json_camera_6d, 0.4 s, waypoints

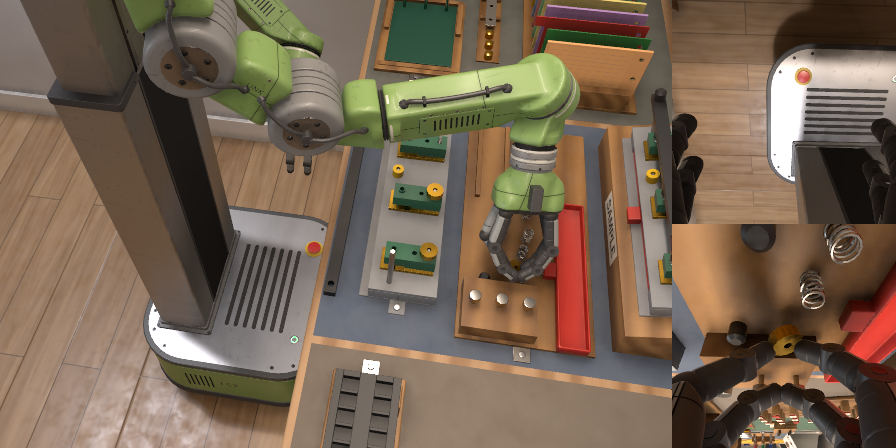R 258 64 945, -3 94 35, 100 5 -5, 13, tips 18 -13 145, 18 16 146, -18 3 144, -18 -8 144. L -66 -178 1438, 0 56 83, -16 82 -55, 126, tips 18 74 147, 18 -74 147, -18 -74 147, -18 74 147. Base. Camera 1692, -1 -56 -83
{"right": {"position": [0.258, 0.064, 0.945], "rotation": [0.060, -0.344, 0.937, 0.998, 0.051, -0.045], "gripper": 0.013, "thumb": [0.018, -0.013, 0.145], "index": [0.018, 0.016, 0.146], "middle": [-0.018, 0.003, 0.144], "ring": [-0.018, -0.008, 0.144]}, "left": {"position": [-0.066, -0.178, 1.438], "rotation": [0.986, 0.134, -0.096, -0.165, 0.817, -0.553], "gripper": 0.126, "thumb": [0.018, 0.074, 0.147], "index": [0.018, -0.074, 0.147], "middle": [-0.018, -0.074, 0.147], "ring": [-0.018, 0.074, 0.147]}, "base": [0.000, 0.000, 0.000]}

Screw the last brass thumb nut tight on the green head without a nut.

{"right": {"position": [0.238, -0.003, 0.954], "rotation": [-0.394, -0.251, 0.884, 0.870, -0.411, 0.271], "gripper": 0.000, "thumb": [0.018, -0.003, 0.141], "index": [0.018, -0.005, 0.137], "middle": [-0.018, -0.014, 0.135], "ring": [-0.018, 0.009, 0.136]}, "left": {"position": [-0.067, -0.178, 1.439], "rotation": [0.986, 0.133, -0.098, -0.165, 0.817, -0.552], "gripper": 0.126, "thumb": [0.018, 0.074, 0.147], "index": [0.018, -0.074, 0.147], "middle": [-0.018, -0.074, 0.147], "ring": [-0.018, 0.074, 0.147]}, "base": [0.000, 0.000, 0.000]}
